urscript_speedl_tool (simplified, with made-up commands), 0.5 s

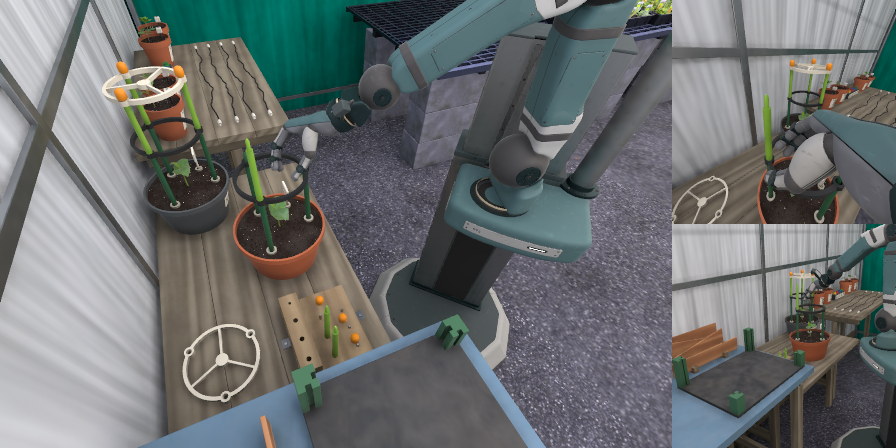R -96 427 533, -39 78 -49, -79 -1 61, 32, tips 15 23 125, 24 70 125, 6 70 125. Base. Camera 813, 1 74 67, 100 -1 0

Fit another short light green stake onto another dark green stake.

speedl(in_tool([-0.036, -0.115, 0.188, 0.19, -0.03, -0.25]), a=5)
rq_move(170)
set_thumb([0.000, 0.000, 0.000])
set_index([0.000, 0.000, 0.000])
set_middle([0.000, 0.000, 0.000])
set_base([0.000, 0.000, 0.000])
